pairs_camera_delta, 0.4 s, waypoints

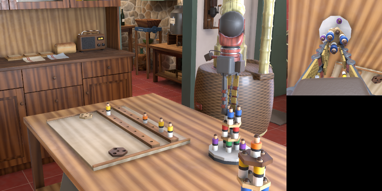R 288 39 1164, 2 96 28, -65 22 -73, 28. Base. Camera 537, -2 -96 -28

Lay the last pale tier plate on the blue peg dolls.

position x=-14 y=-43 z=-2 rotation rx=-0.1 ry=+0.0 rz=+0.0 grip=+40 | base forward=+1 left=+0 turn_left=+0.0
